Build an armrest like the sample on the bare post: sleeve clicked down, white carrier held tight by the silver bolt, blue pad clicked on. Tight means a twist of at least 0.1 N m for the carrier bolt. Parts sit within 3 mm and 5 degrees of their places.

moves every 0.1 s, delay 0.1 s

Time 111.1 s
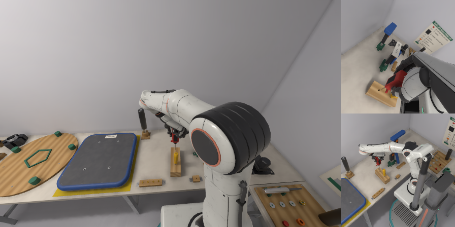C538 R509636373500600499600500496035t520538676i533594678m509595678r485561579l469560572e524538285

R503511499
R501513499
R501512499
R501510499
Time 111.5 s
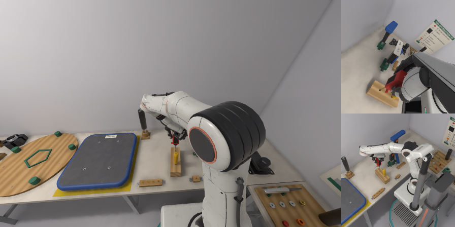C538 R509641373500600499600500496035t520538676i533594678m509595678r485561580l469560572e524539286

R501508499
R501508499
R501510499
R501514499
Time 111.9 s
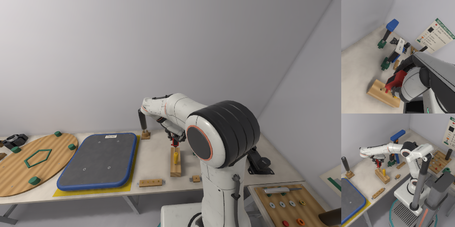C538 R509645373500600499600500496035t520538676i533594678m509595678r485561579l469560572e523539288

R501518499
R501521499
R501519499
R501517499t505542485
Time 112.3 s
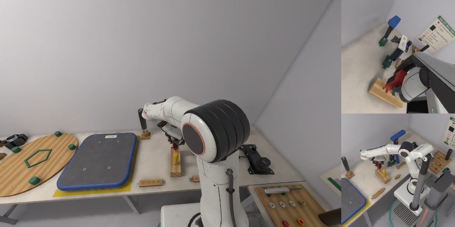C538 R509655373500600499600500496035t520538676i533594678m509595678r485561580l469560572e521541291

R500511499
R501507499
R501504499
R501503499
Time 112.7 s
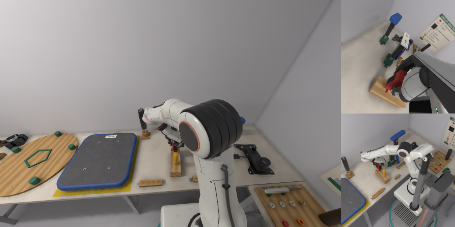C538 R509660373500600499600500496035t520538676i533594678m509595677r485561579l469560572e520542293

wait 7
R501499499
hold
R501500499
hold
hold
